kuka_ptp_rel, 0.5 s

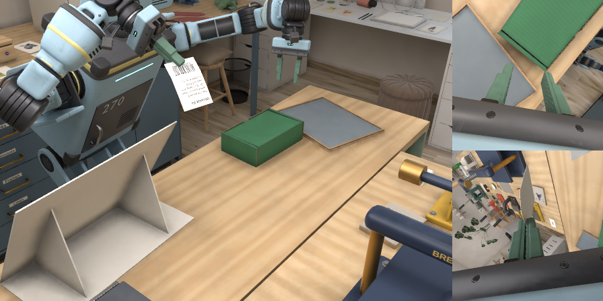R joints 141 49 -60 106 -104 96 -26, 539 -244 397, 80 11 -59, -60 22 -77, 0. L joints 131 48 -79 85 106 -98 -32, 560 270 181, 6 -25 -97, -96 -28 1, 43. Torso joints 384. Base. Camera 1211 -1075 808, -47 72 -52, 84 55 0

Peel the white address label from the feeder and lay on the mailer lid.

R: PTP_REL {A1 -0.06, A2 0.09, A3 0.00, A4 -0.03, A5 0.00, A6 -0.08, A7 -0.09}
R: GRIP(0.0)
L: PTP_REL {A1 0.01, A2 -0.11, A3 -0.02, A4 -0.08, A5 -0.02, A6 -0.01, A7 0.03}
SET_base({forward 4.8, left 51.6, turn_left -1.55})
